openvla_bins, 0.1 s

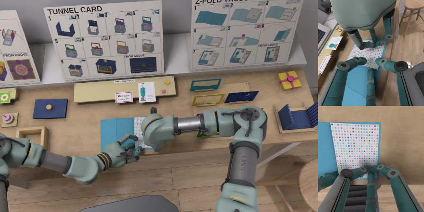R -14 134 1101, -1 27 96, 90 41 -10, 5, tips 0 -11 147, 9 5 146, -8 5 146. L -93 148 1073, 59 -25 77, 67 69 -29, 26, tips 0 21 146, 18 -10 147, -19 -11 147. Base. Camera 1081, 0 -39 -92

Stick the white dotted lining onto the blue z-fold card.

128 128 128 128 128 128 46 128 128 128 128 129 128 127 128 128 126 128 126 128 128 128 48 128 128 128 128 128 128 128 128 128 128 128 128
